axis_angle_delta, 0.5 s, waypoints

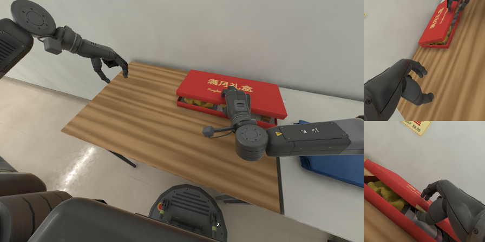R 505 -55 93, 66 11 -75, 73 13 67, 38, tips 15 20 124, 24 73 126, 6 73 126, -10 40 66, -21 39 60. L 484 384 164, 0 0 -100, -71 71 0, 52, tips 15 -13 124, 23 -81 126, 6 -80 125, -10 -40 66, -21 -39 60. Base. Camera 146 21 457, 53 16 -83, 24 -97 -4

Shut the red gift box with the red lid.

right position: -0.1 -0.1 -1.4; rotation: 0.21 -0.98 0.00 1.4; gripper: 3.9; thumb: 0.0 -0.1 0.0; index: 0.0 0.1 0.0; middle: 0.0 0.0 0.0; ring: 0.0 0.0 0.0; little: 0.0 0.0 0.0
left position: 0.0 0.0 0.0; gripper: 5.3; thumb: 0.0 0.0 0.0; index: 0.0 -0.1 0.0; middle: 0.0 0.0 0.0; ring: 0.0 0.0 0.0; little: 0.0 0.1 0.0
base: 0.0 0.0 0.0
